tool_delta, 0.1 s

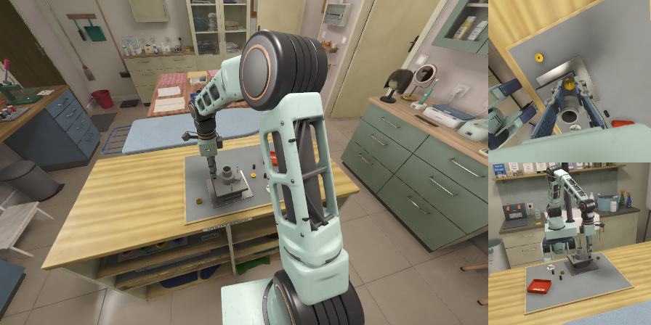R -131 529 499, 0 100 -1, -12 1 99, 23. Base. Camera 649, 0 69 72, 100 0 0

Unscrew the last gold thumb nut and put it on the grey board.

R500499500499500501515
